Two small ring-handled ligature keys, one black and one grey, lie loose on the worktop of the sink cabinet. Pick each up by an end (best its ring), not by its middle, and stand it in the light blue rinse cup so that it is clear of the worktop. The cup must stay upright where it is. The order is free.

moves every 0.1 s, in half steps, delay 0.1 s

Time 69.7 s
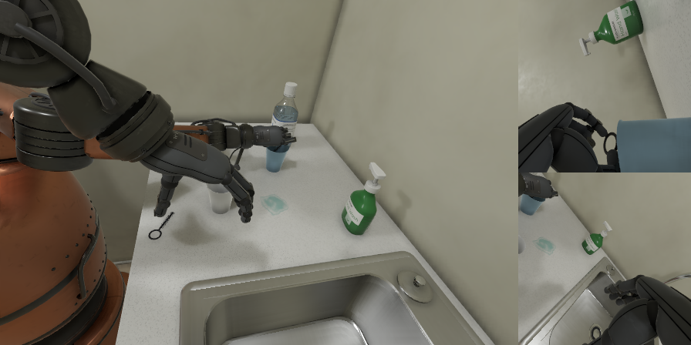C538 R489557303500600500597500523081t513490603i518589604m503590605r489590602e399482268 L530586399563534570424547546012t514479591i515445592m505463554r492465548e429555331

Lt500499500i500502499r500499500
Lt500501500i500499500r500501500
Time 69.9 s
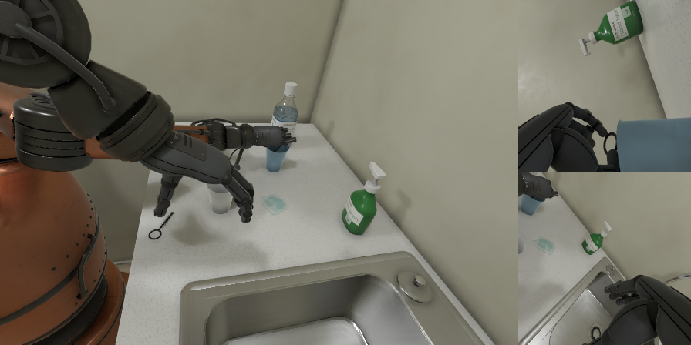C538 R489557303500600500597500523081t513490603i518589604m503590605r489590602e399482268 L530586399563534570424547546013t514479591i515445592m505463554r492465548e429555331

Lt500504500i500496500r500501500
Lt499506500i499494500
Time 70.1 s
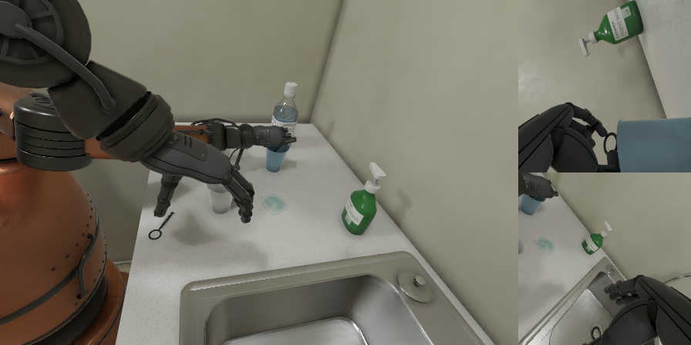C538 R489557303500600500597500523081t513490603i518589604m503590605r489590602e399482268 L530586399563534570424547546013t514479591i515445592m505463554r492465548e429555331

Lt499506500i499491500m500500504r500500503
Lm500500505r500501505
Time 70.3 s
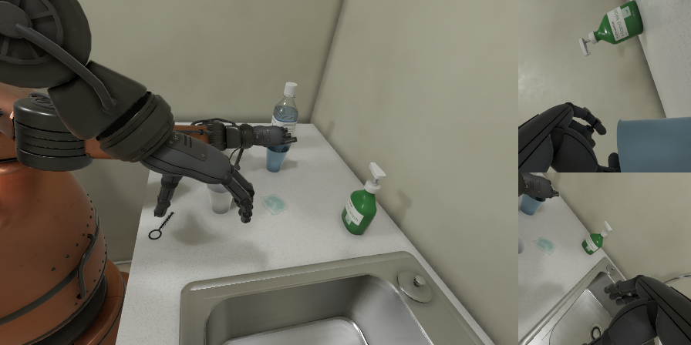C538 R489557303500600500597500523081t513490603i518589604m503590605r489590602e399482268 L530586399563534570424547546020t514484591i514440592m505463555r492466548e429555331

Li499496499m500500505
L498498500m500500504r500500504
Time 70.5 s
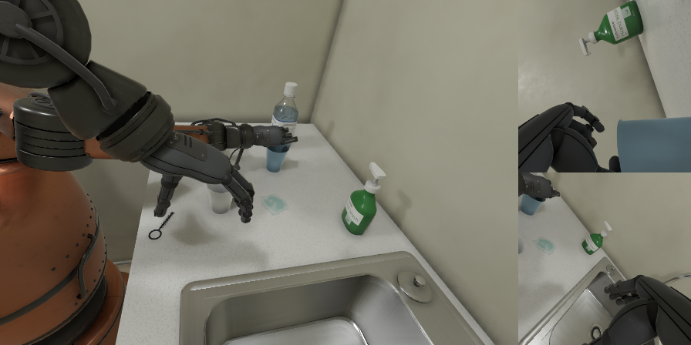C538 R489557303500600500597500523081t513490603i518589604m503590605r489590602e399482268 L530586399563534570424547546024t513486591i514435592m505463559r492466553e429555331

L498486499m500500503
L494472493r500500502
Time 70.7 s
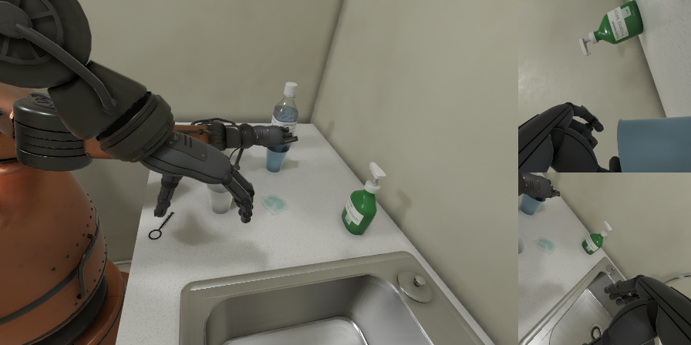C538 R489557303500600500597500523081t513490603i518589604m503590605r489590602e399482268 L530585399563534570424546546025t513486591i513435591m505463561r492466554e429555331

L478456478497500503500
L463448464492502508500
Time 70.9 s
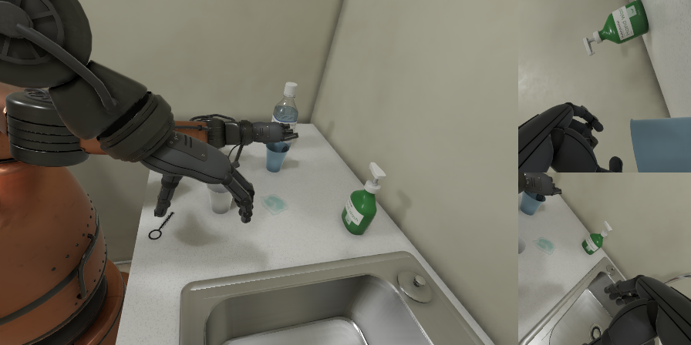C538 R489557303500600500597500523081t513490603i518589604m503590605r489590602e399482268 L528580397563535569424546545025t513486591i513435591m505463562r492466555e427550329

L449456450487506515500
L441470442483510525500
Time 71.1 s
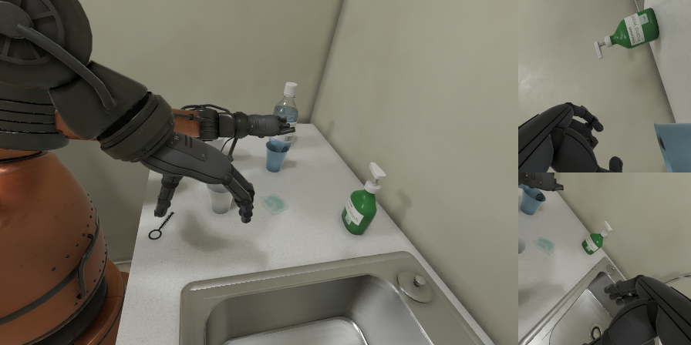C538 R489557303500600500597500523081t513490603i518589604m503590605r489590602e399482268 L523575391562542566423544545025t513486591i513435591m505463562r492466555e422539325

L438484439480512527500
L438492439480512527500e443394503
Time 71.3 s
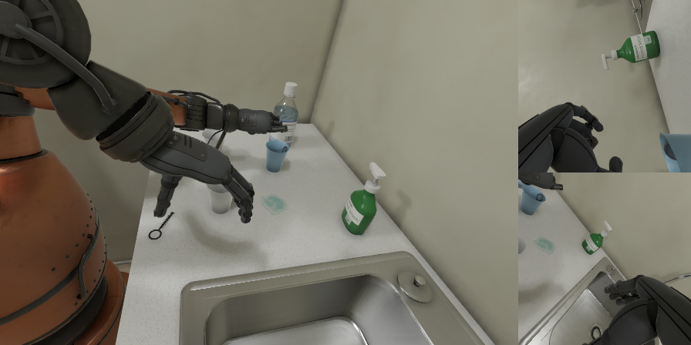C538 R489557303500600500597500523081t513490603i518589604m503590605r489590602e399482268 L518574386561550562421541546025t513486591i513435591m505463562r492466555e419533325

L438498439480512527500
L438500439480510527500
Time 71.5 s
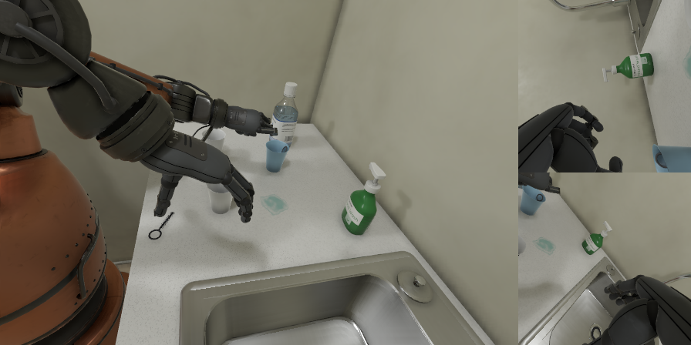C538 R489557303500600500597500523081t513490603i518589604m503590605r489590602e399482268 L511574379558560555419536546025t513486591i513435591m505463562r492466555e413521325

L439504441480510527500
L441508440480512527500
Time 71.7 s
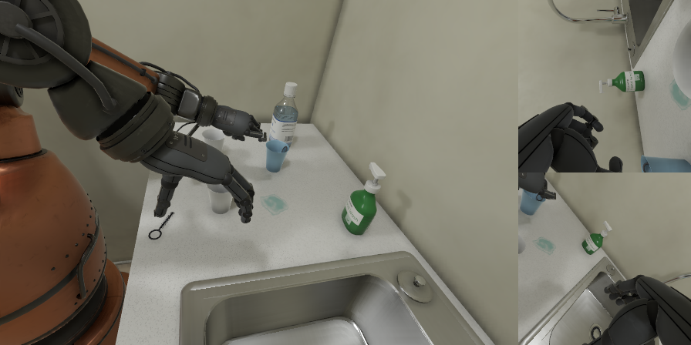C538 R489557303500600500597500523081t513490603i518589604m503590605r489590602e400482268 L502575371552571546417530547025t513486591i513435591m505463562r492466555e404506329

L441512440480512527500
L441514440482512527500
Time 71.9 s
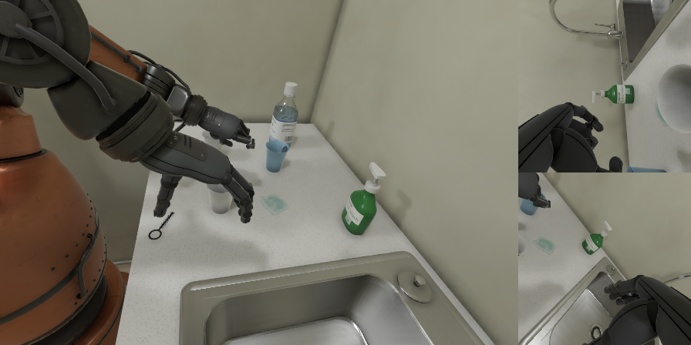C538 R489557303500600500597500523081t513490603i518589604m503590605r489590602e400482268 L497576365548578540417526549025t513486591i513435591m505463562r492466555e401502332

L443516440482510527500
L443518440480510527500
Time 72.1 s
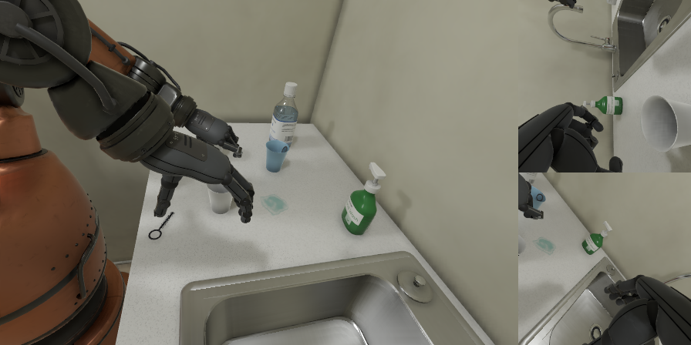C538 R489557303500600500597500523081t513490603i518589604m503590605r489590602e400482268 L490578359542585533416521551025t513486591i513435591m505463562r492466555e397495338

L443522442480510527500
L441526442480512527500e494472561
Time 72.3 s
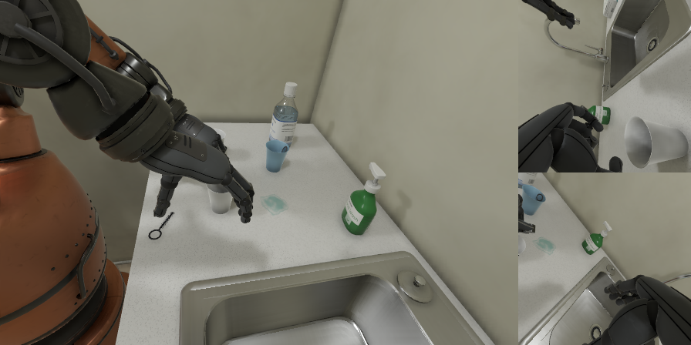C538 R489557303500600500597500523081t513490603i518589604m503590605r489590602e400482268 L484580352534591525416517552025t513486591i513435591m505463562r492466555e394490345

L443528442479512525500e501482557
L443532442481510525500
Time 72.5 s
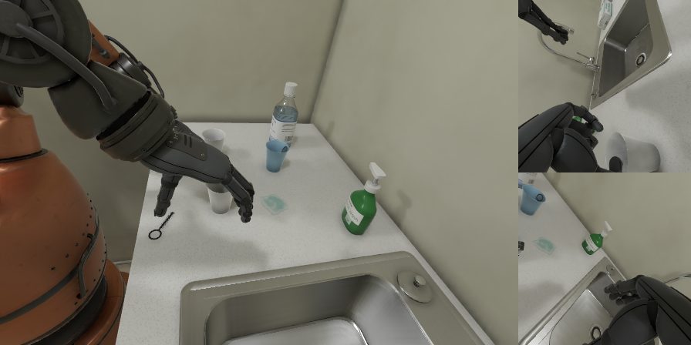C538 R489557303500600500597500523081t513490603i518589604m503590605r489590602e400482268 L477584345525595517417512555025t513486591i513435591m505463562r492466555e394487351

L443538443482510527500
L445542443481510525500
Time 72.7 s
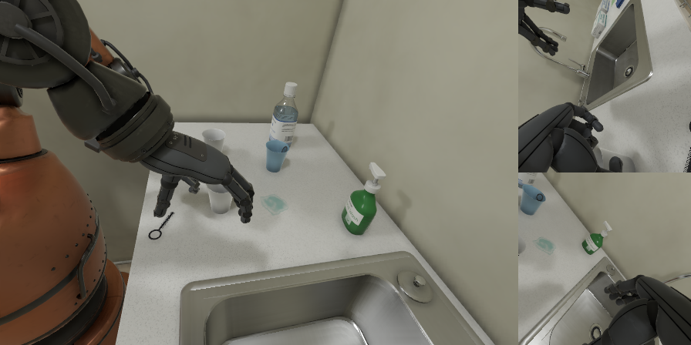C538 R489557303500600500597500523081t513490603i518589604m503590605r489590602e399482268 L469589337514599508419507558025t513486591i513435591m505463562r492466555e396486359

R500500500 L451548448483510523500
L456552455488508517500
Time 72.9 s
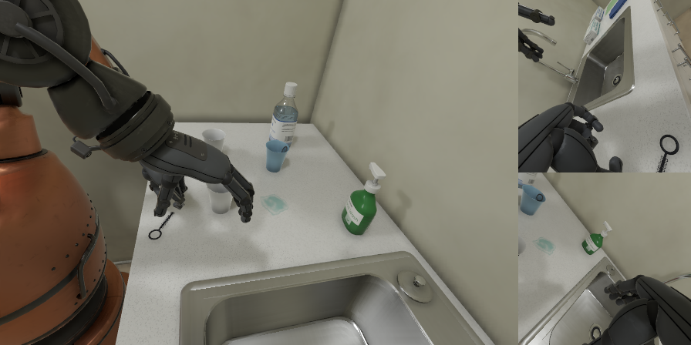C538 R489557303500600500597500523081t513490603i518589604m503590605r489590602e399482268 L464592332508600503420505560025t513486591i513435591m505463562r492466555e397486360

L470544470492504510500
L484532483
